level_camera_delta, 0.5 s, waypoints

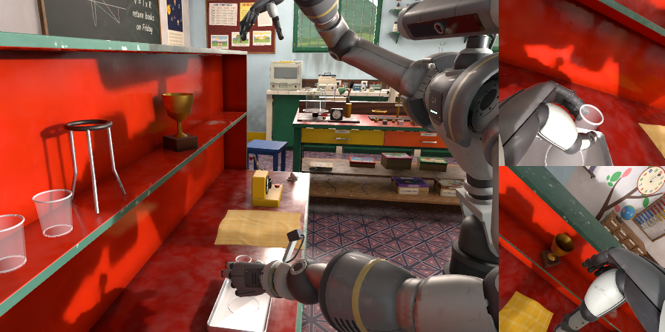R 33 -52 1030, 0 100 0, -99 0 17, 81, tips 13 -10 103, 18 89 104, 3 90 105, -11 90 102, -24 88 86. L -12 429 692, -8 46 89, 100 0 9, 25, tips 13 -21 104, 19 -59 105, 5 -58 104, -8 -35 47, -18 -35 43. Camera 1291, 0 28 96, 100 0 0

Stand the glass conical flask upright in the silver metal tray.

R500500500 L500501500500500500510t500505500i500494500m500494500r500501501l500500500
